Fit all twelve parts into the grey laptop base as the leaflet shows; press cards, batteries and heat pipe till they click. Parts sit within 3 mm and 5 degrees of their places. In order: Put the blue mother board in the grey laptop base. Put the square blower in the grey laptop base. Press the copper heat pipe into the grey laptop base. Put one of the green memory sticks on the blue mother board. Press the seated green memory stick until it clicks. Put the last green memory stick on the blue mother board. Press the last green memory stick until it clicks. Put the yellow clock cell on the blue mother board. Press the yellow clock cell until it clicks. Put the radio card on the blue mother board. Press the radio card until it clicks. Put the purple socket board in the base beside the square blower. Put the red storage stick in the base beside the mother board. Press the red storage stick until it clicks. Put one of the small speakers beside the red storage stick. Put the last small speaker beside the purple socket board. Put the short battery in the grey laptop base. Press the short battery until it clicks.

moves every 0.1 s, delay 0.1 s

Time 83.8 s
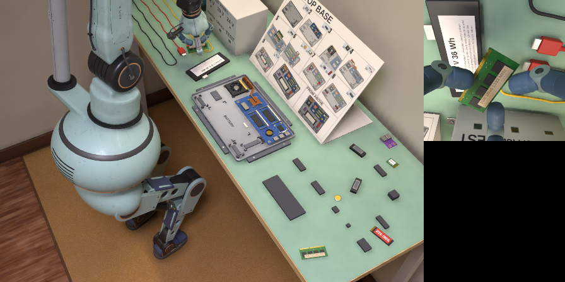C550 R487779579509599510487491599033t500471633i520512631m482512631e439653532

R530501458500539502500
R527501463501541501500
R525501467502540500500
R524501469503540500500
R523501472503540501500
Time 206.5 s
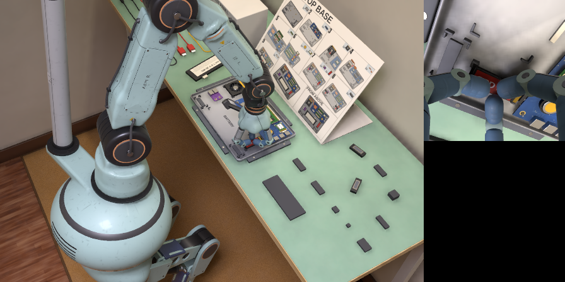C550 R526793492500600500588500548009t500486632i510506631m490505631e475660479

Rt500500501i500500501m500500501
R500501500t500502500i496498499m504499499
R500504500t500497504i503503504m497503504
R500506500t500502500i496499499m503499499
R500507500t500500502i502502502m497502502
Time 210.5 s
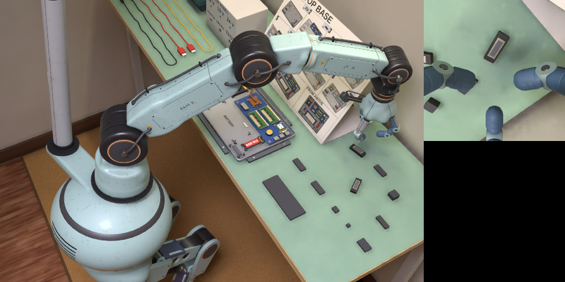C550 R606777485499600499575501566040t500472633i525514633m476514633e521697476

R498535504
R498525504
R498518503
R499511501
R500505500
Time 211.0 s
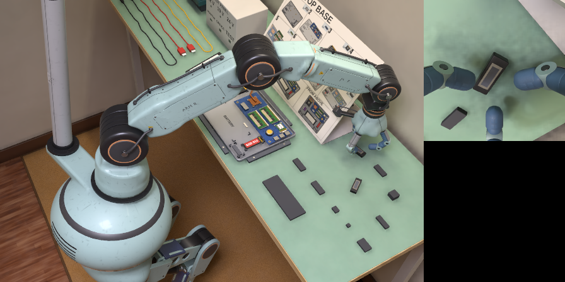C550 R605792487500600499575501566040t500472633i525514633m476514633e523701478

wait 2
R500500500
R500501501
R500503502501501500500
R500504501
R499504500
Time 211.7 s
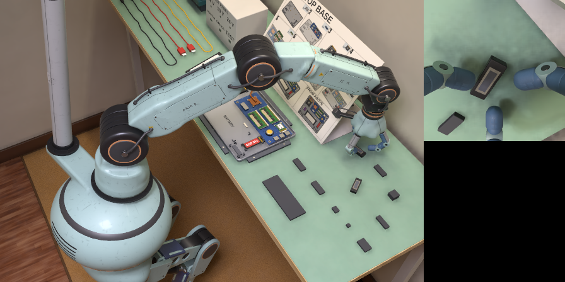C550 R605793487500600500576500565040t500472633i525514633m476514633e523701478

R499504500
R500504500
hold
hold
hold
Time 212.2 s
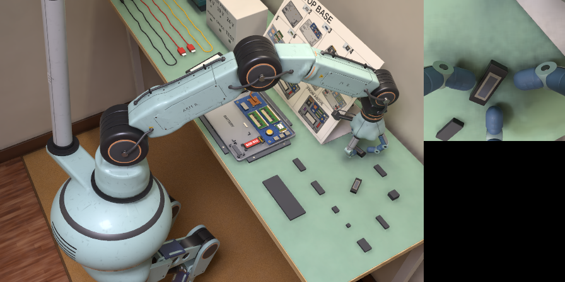C550 R605795487500600500576500565040t500472633i525514633m476514633e523702478

Rt500507500i495497500m504497500
hold
Rm504497500
Rt500503500i495497500m505498500
Rt500502500i495497500m505498500
Rt500497500m505498500
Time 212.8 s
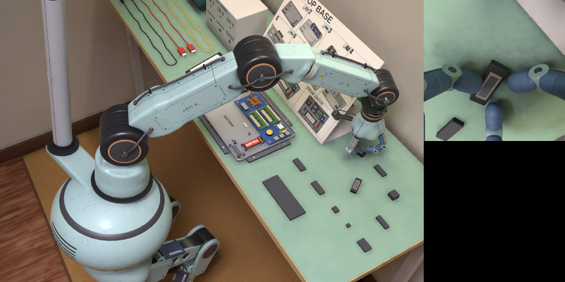C550 R605795487500600500576500565027t500479633i519511633m481511633e523702478

Ri495497500m504497500
Rt500497500i495497500m504497500
Ri495497500m504497500
Ri495497500m505498500
Ri495497500m505498500
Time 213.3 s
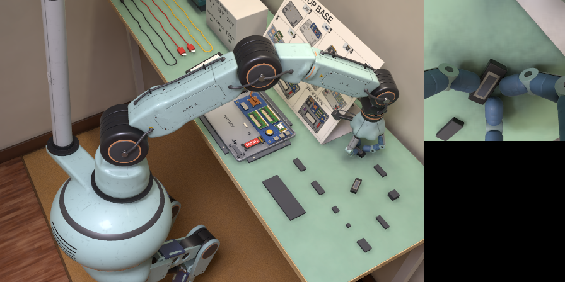C550 R605795487500600500576500565018t500476633i512507633m487507633e523702478

Ri495497500m505498500
Ri499499500m505497500
Ri500500499m504497500
Rt500503500i499499499
Rt500505498i495497497m502498497
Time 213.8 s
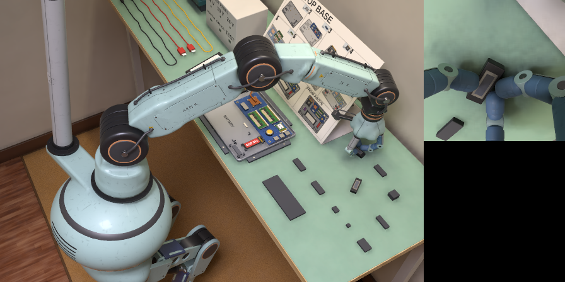C550 R605795487500600500576500565012t500476633i509505633m493505634e523702478

Rt500507497i493496496m504496495
hold
R500499501
R500496501m504496496
R500492500
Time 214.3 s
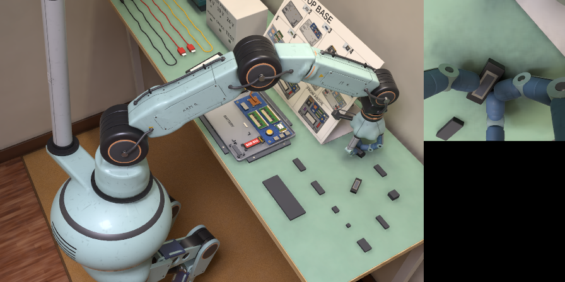C550 R605794487500600500576500565011t500476634i506505632m493505633e523702478

R500488499
R500489500
R500495500
hold
hold
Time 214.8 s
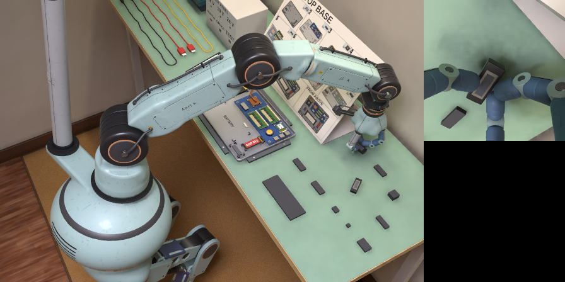C550 R605790487500600500576500565011t500476634i506505632m493505633e522700478

R500494499
R500487499
R501480498
R501476497
R495475492500500499500
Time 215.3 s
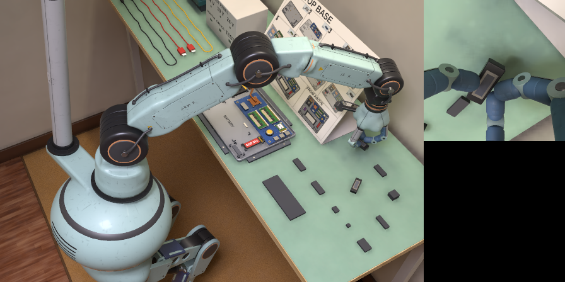C550 R605784486500600500576500565011t500476634i506505632m493505633e521698477

R488478486500500497500
R479484482501500493500
R470493480501500491500
R464498483501500490500
R462499487501500491500
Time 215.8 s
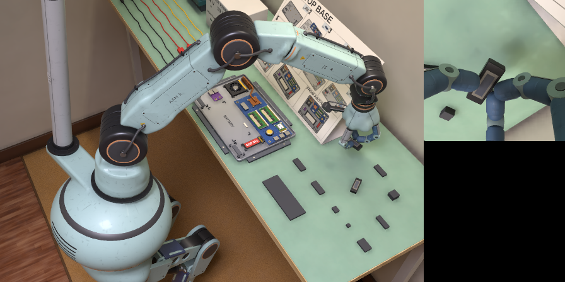C550 R595776478511599502575490565011t500476634i506505632m493505633e510682475

R461500491501500493500
R461501495500500496500
R461502497500501498500
R461502500
R461503502500501501500
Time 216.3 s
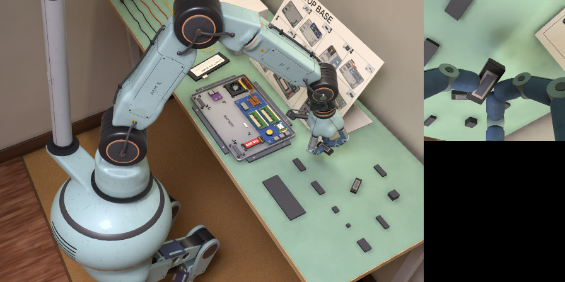C550 R574776475522598503574482564011t500476634i506505632m493505633e490666474

R462503503500502502500
R463503504501502503500
R463503505501502504500
R462504507500503505500
R463504508500504506500
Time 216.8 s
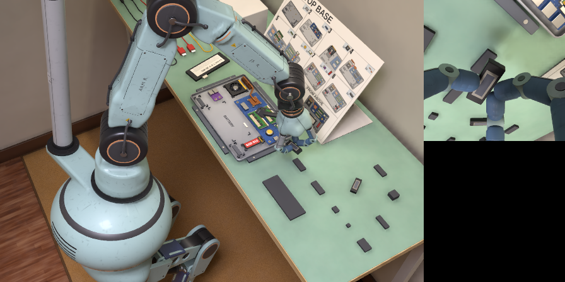C550 R553777478518598503577484562011t500476634i506505632m493505633e476660475

R464505508500504507500
R464506508500504508500
R464507509499504508500
R464508510499504508500
R466510510499505508500
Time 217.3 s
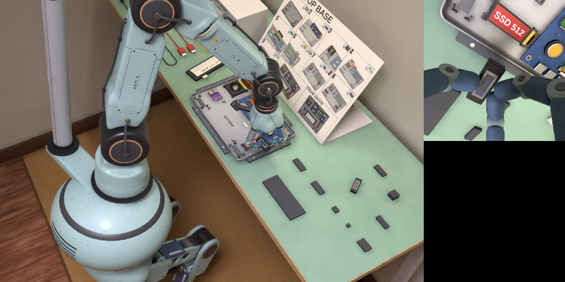C550 R535780482507600501583493556011t500476634i506505632m493505633e468657475

R467512510498505508500
R472515509499504506500
R479516507500503503500
R487516504500502502500
R493513502
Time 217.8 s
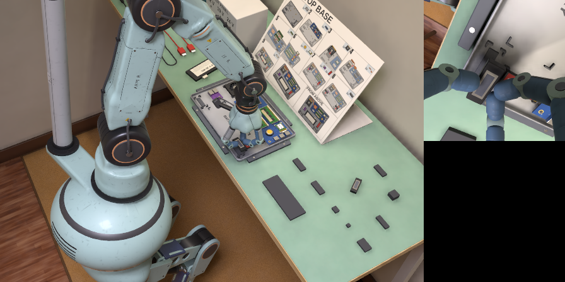C550 R518788487496600499587504549011t500476634i506505632m493505633e467657477

R498507501500501500500
hold
R500500500
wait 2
R500501500
R501503500499499501500
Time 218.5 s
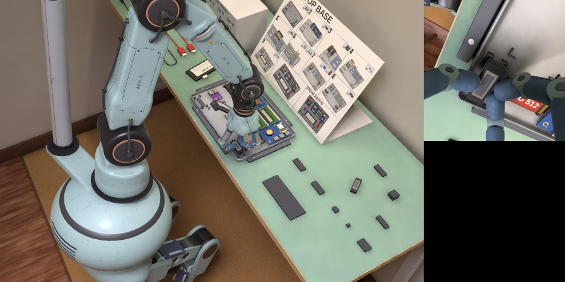C550 R517791488496600499588504548011t500476634i506505632m493505633e469658477

R501505500499498501500
R501506500
R500505500
R500500500
hold
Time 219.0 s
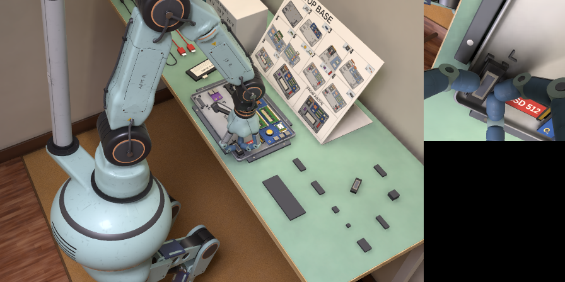C550 R517793488495600498587505550011t500476633i506505632m493505633e471658478

hold
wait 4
Rt500503499i498498499m502498499
Rt500499500i501500500m499500500
Rt500497500i502501500m498501500
Rt500495500i504503500m496503500
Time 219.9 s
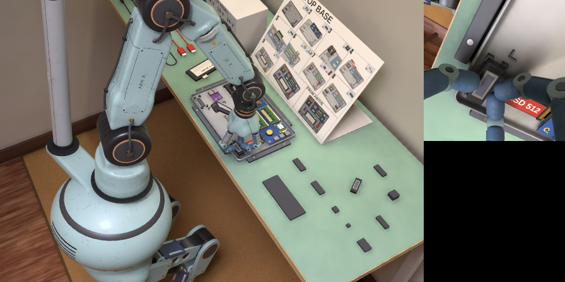C550 R517792488495600498587505550012t500476633i506505633m493505633e471658478

Rt500490500i516509500m485509500
Rt500495499m485508500
Rt500501499i513506500
Ri506502500m494502500
R500494500t500504500
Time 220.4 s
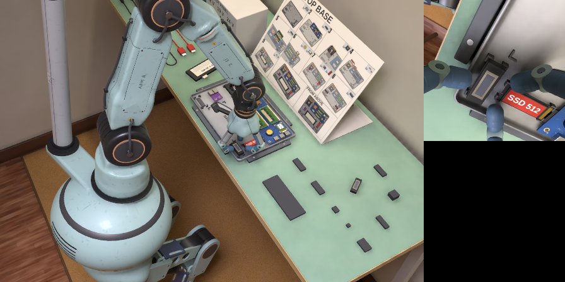C550 R517793488495600498587505550038t500470633i522514633m478514633e471658478

R500487500
R500488500
R500494500
hold
hold
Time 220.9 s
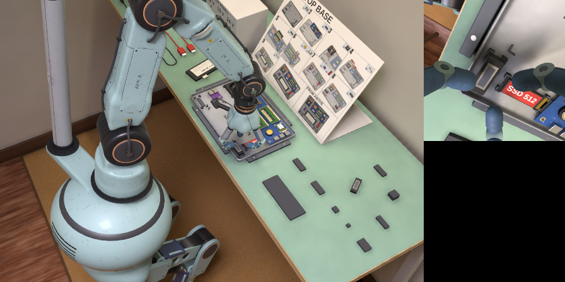C550 R517788488495600498587505550038t500473633i523514633m477514633e468657477

R507489497500501499500t500499500i501500500
R516479493501503497500
R531476486503509491500
R544480481505515484500
R554485478507519477500
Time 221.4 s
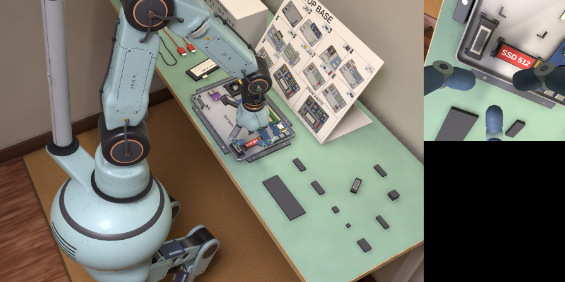C550 R528780483504600501591495541039t500472633i524514633m477514633e464656475

R558491476508522475500
R559495475507524480500
R561498474507524486500
R562502475507524494500
R564505475507524502500
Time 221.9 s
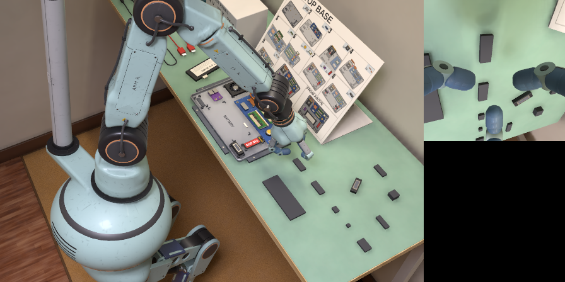C550 R560776470538592504592462499039t500472633i524514633m476514633e470657473

R564510477505523512500
R563514476504523520500
R556518478502521522500
R547520481501517520500
R532520488501511514500
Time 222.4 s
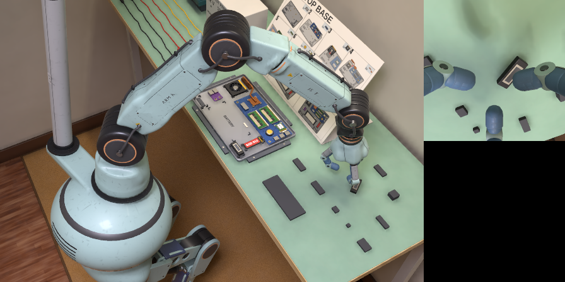C550 R591784457510599500591491459039t500472633i524514633m476514633e505676468

R520520493501506507500
R511516496
R505512498
R502507500
hold
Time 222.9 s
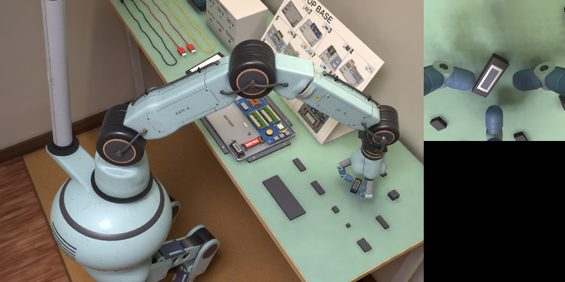C550 R598793454500600501587500451039t500472633i524514633m476514633e520693463

hold
hold
R500501500
R500503501499500500500
R501504501
R501505501
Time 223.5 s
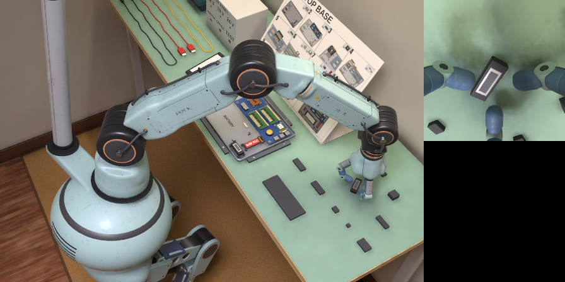C550 R598794454500600500587500451039t500472633i524514633m476514633e520693464

R500504500
hold
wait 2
Rt500506500i496498500m505497500
hold
Ri496498500
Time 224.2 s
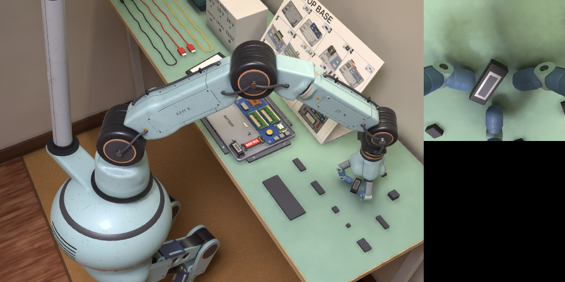C550 R598795454500600500587500451039t500472633i524514633m477514633e520694464

Rt500503500i496497500m505497500
Rt500503500i496497500m505497500
Ri496497500m505497500
Rt500504500i495498500m505497500
Rt500499500i495498500m501499500
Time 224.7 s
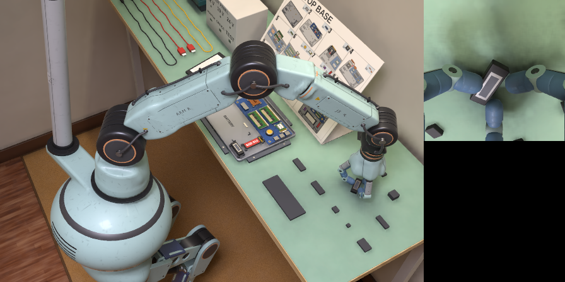C550 R598795454500600500587500451023t500479633i517510633m485509633e520694464

Ri495497499m500500499
Ri495496499
Ri495497499
Rt500503499i499499499m503498499
Rt500506497i498498497m506496497
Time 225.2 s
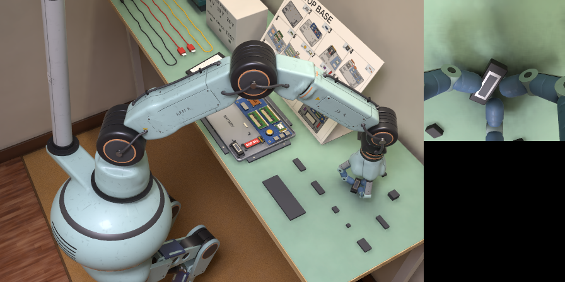C550 R598795454500600500587500451019t500478633i511507633m486509633e520694464

Ri498497497
R500499500t500506497
R500495500i498496498m502496498
R500491500i497496498m502496498
R500488500
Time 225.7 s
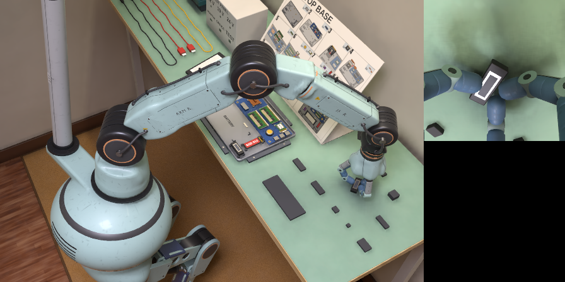C550 R598794454500600500587500451015t500479633i510508631m490508631e520693464

R500489500
hold
hold
hold
R497496502
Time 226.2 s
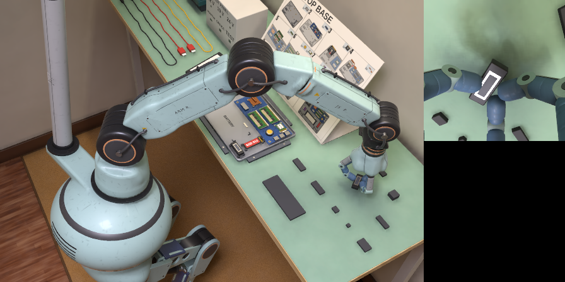C550 R598790454500600500587500451014t500478634i508508631m491508631e519692464

R493492505
R487491509500498499500
R482492513500497498500
R476493517500496497500
R471494520500494495500
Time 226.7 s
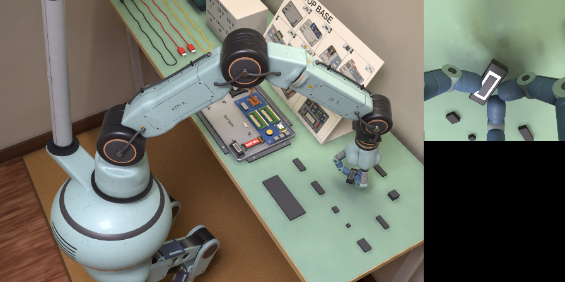C550 R593787458502600500588498453014t500478634i508508631m491508631e514686466

R469494522500493494500
R470495522500492495500
R470496521500492495500
R469497522501492496500
R469497522501492497500
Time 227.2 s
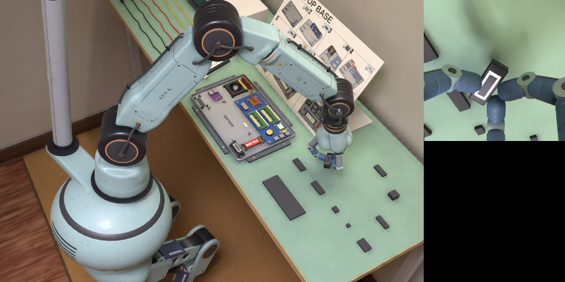C550 R580784468511599500593490464014t500478634i508508631m491508631e499672472

R470498521500492497500
R470499522500491498500
R470499522500491499500
R470499522500491500500
R470499522500492500500
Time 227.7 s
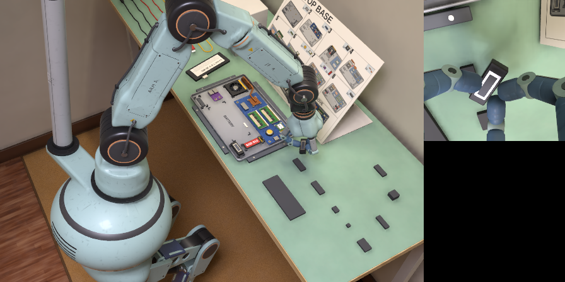C550 R562783482517598503597483481014t500478634i508508631m491508631e485664476

R469499522500491501500
R470499522500491501500
R470500522500491502500
R470500522499491502500
R471500521499491502500
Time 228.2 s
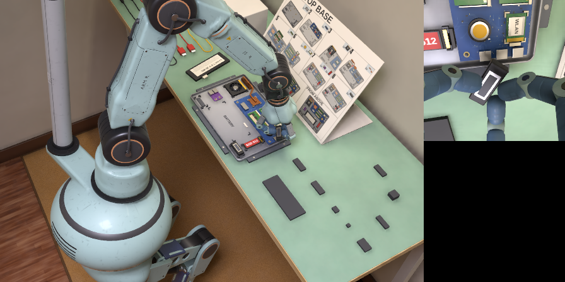C550 R545782494516599505599484497014t500478634i508508631m491508631e474659478

R470500522500491502500
R469501522500491502500
R471501522499491503500
R471502522498492504500
R470502522498491504500
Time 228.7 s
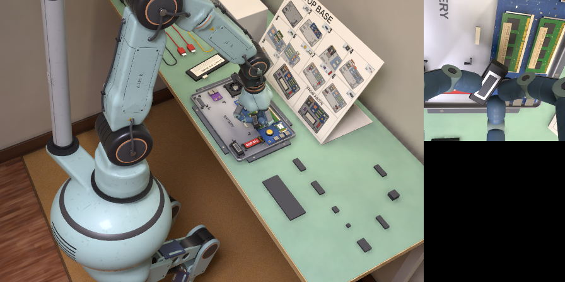C550 R529783506512599506598487514014t500478634i508508631m491508631e467657479

R470502522498491505500
R471502522498491505500
R471503522498492506500
R470503522498492506500
R470503522497491506500
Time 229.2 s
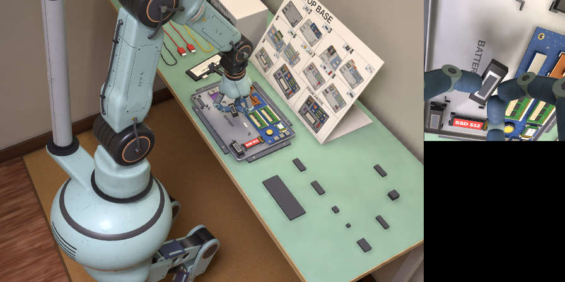C550 R513784518503600502595496530014t500478634i508508631m491508631e464657480

R471504522497491506500
R472506522497492506500
R472507521497493506500
R475507519498494504500
R479508516499495503500
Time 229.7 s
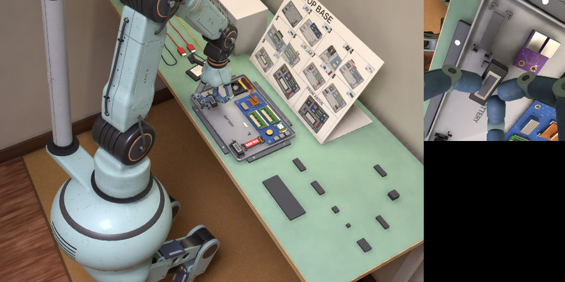C550 R497786530493600496589508544014t500479634i508508631m491508631e466659486

R486509510
R492509506
R497505503
hold
hold
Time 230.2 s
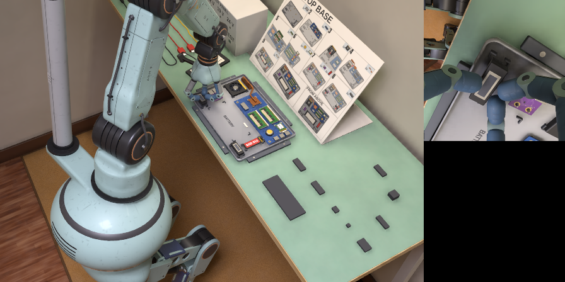C550 R490791535491599494587511548014t500479634i508508631m491508631e467661491

hold
R500501500
R499503499499499501500
R499504499
R500504500
R500504500
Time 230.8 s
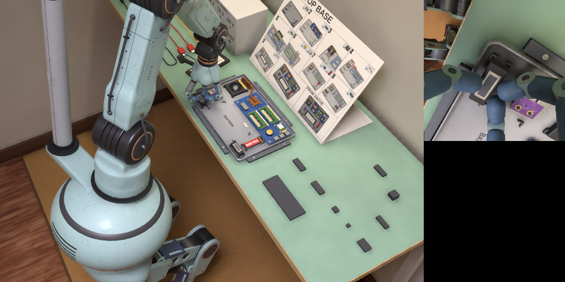C550 R490792535490599494587512548014t500479634i508508631m491508631e468661492

R500504500
R500503500
R500500500
hold
hold
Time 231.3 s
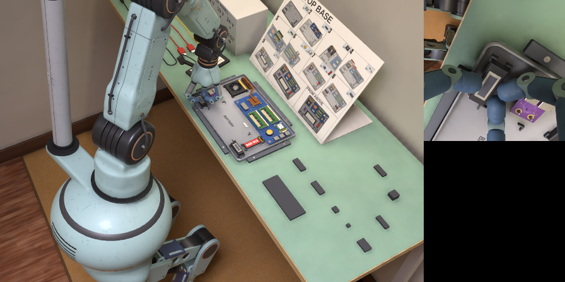C550 R490793535490599494587512548013t500479633i508508631m491508631e469662493

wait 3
Ri500497499m501497499
Rt500504498i503499500m498499500
Rt500500499i509502501m493502501
Rt500498500i512504502m489504502
Rt500497500i512504502m489504502
Rt500497500i507503501
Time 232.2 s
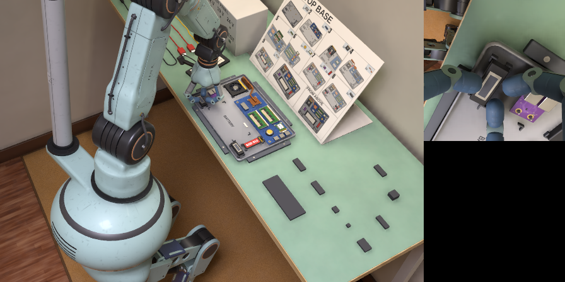C550 R490793535490599494587512549024t500478633i516510632m484510632e469662493

hold
hold
R500499500
R500492500
R500486500
R500489500
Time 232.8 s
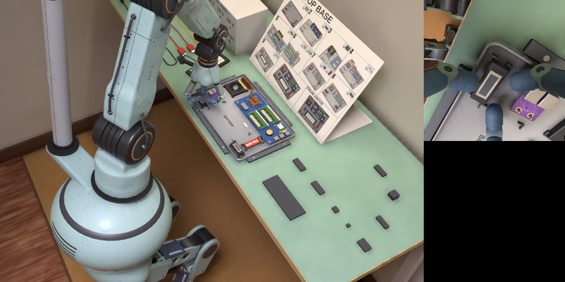C550 R490791535490599494587512549033t500476633i521512633m479512633e468661492

hold
hold
hold
R499489502501499499500t500495500i504503500m496503500
R498476505502497499500t500490504i512507508m488507507
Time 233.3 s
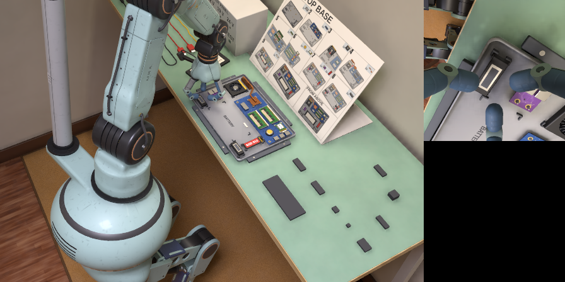C550 R490789535490599494587512549033t500476633i521512633m479512633e467660490

R494469514505489498500t500487507
R491468524508479496500t500490507
R488476532510470494500
R487485536512464492500i501501500
R487496537511462490500
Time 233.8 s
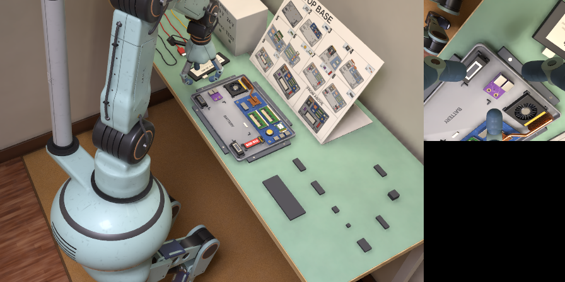C550 R487774545497600503569500572060t500462640i533519641m467519640e460656482

R487503536510464489500
R489513529508473491500
R493520521506482493500
R497514510503492497500
R498505503501498499500
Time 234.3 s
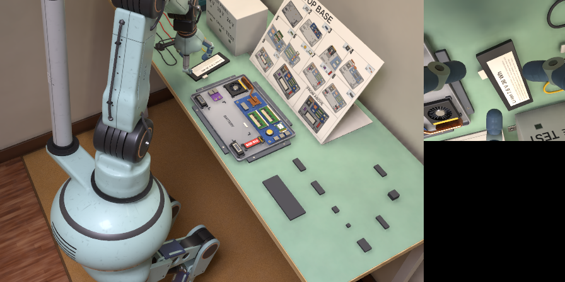C550 R482778562508598520518479596060t500461641i533519640m467519640e460658487

hold
hold
hold
Rt500494503i505503503m495503503
Rt500480508i517510508m483510508
Rt500468508i528516508m472516508
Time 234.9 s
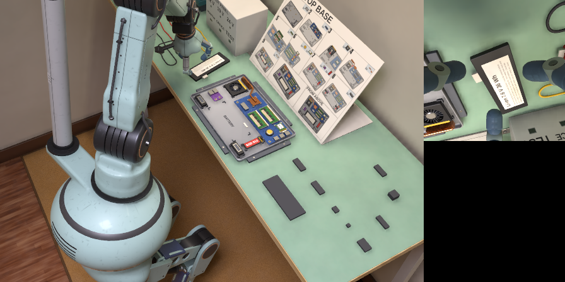C550 R481779563508597521516478596062t500461641i534520641m466520641e460658488

Rt500467503i528516504m472516504
Ri523513499m477513499
Rt500486498
hold
Rt500496499
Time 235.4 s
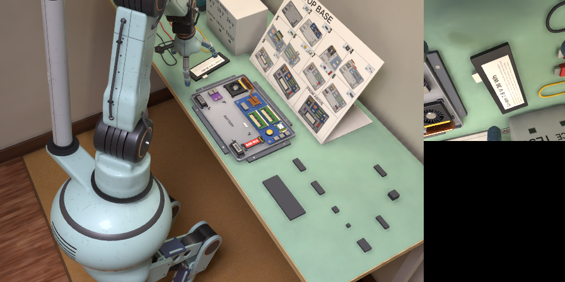C550 R481779563508597521516478596142t500421647i569540647m432539647e460658488

hold
hold
B501496500
B502488500
B504480501
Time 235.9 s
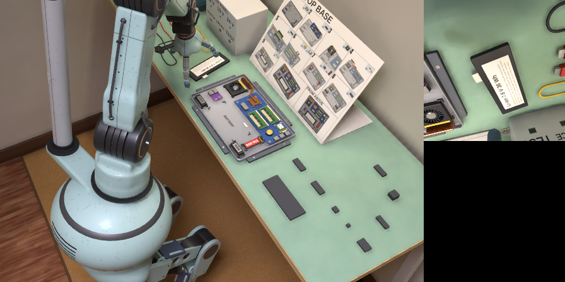C550 R481779563508597521516478596142t500418646i570541647m430541647e461658488

B505473501
B506470501
B506469501
B506470502
B505475501
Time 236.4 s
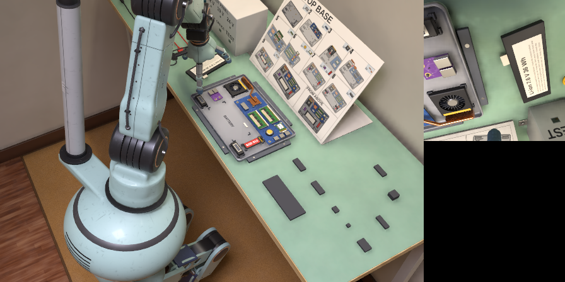C550 R493779555508597521516478596142t500418646i570541647m430541647e472658480

B504482501
R499501501 B502490500
hold
hold
hold
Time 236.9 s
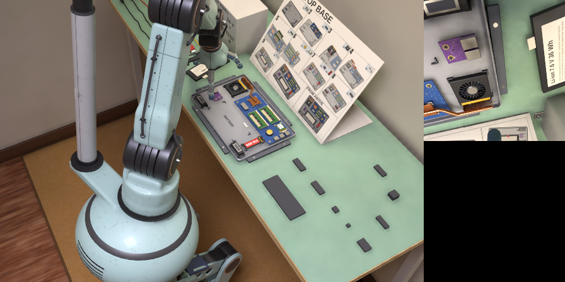C550 R500779549508597521516478596142t500418646i570541647m430541647e479658475

hold
hold
hold
R498495504501498499500t500505500i496498500m504498500
R497490509503495498500t500513500i490494500m510494500
